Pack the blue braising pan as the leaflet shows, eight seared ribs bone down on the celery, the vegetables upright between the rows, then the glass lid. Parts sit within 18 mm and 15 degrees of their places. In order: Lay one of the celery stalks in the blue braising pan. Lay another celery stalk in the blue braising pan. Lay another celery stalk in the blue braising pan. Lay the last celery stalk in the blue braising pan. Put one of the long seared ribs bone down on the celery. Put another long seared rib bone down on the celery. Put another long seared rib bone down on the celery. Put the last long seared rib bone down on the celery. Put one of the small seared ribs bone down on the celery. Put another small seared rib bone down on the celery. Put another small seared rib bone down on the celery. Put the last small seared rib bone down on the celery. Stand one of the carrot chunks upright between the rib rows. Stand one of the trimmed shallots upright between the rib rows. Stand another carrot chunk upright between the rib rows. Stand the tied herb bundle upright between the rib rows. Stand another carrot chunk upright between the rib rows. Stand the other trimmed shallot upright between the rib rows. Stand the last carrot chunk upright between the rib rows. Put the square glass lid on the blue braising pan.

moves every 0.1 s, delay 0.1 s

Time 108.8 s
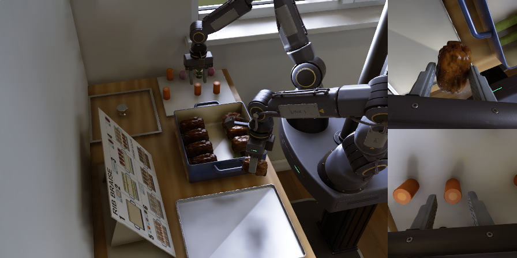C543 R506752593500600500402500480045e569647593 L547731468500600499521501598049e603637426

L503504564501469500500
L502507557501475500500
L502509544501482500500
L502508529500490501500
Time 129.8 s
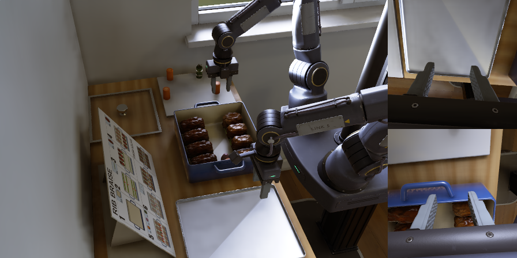C543 R526736570500600500598500520045e590633580 L547725433500600500480500598052e618635424

R498511562
R498524553
R499534542
R500532527
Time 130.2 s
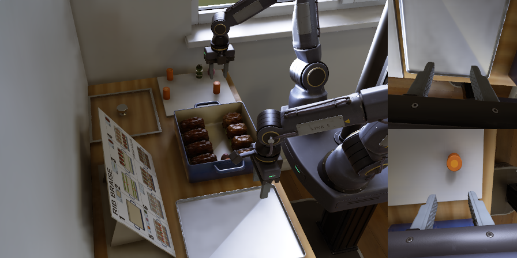C543 R526743590501600500598499520045e583635580 L547725433500600500480500598052e618635424

R500522516
R501511507
R501503502
hold
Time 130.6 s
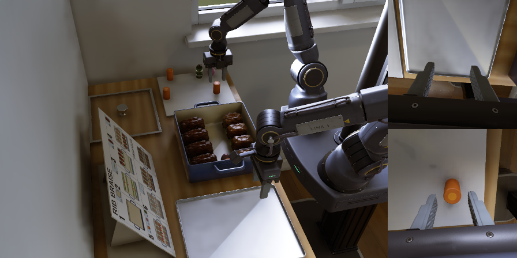C543 R526752597501600500598499520045e578637581 L547725433500600500480500598052e618635424

hold
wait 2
R501499498
hold
hold
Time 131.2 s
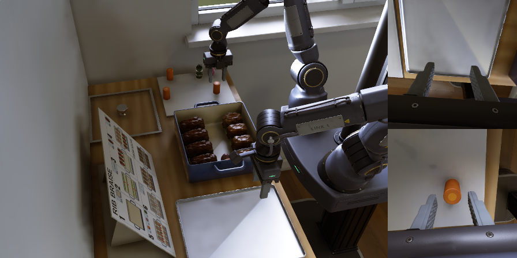C543 R526752596500600500598500520045e578637581 L547725433500600500480500598052e618635424

hold
R501509499
R501519499
R501523499
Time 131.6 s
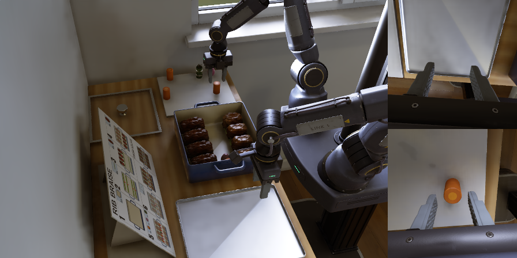C543 R526754596500600500598500520045e575638581 L547725433500600500480500598052e618635424

R501520500500500501478
R501511500
R501504500
hold
